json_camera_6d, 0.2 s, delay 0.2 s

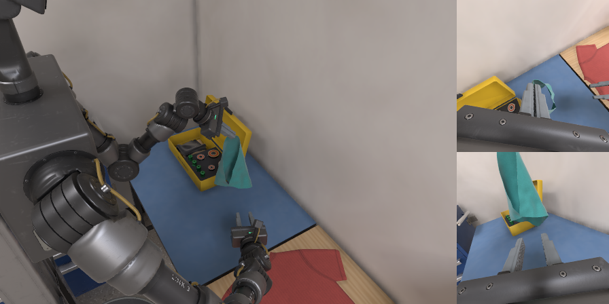R 55 222 1141, -11 -49 86, 99 -5 10, 32. L 10 -61 1149, 66 43 62, -11 87 -48, 1. Base. Camera 1072, 3 -76 -65
{"right": {"position": [0.055, 0.222, 1.141], "rotation": [0.009, -0.869, -0.494, 0.994, -0.046, 0.099], "gripper": 0.032}, "left": {"position": [0.010, -0.061, 1.149], "rotation": [0.744, -0.248, -0.621, -0.113, 0.869, -0.482], "gripper": 0.001}, "base": [0.000, 0.000, 0.000]}

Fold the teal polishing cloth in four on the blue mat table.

{"right": {"position": [0.052, 0.220, 1.140], "rotation": [0.011, -0.862, -0.507, 0.993, -0.052, 0.110], "gripper": 0.032}, "left": {"position": [0.004, -0.060, 1.148], "rotation": [0.737, -0.226, -0.637, -0.140, 0.872, -0.470], "gripper": 0.000}, "base": [0.000, 0.000, 0.000]}
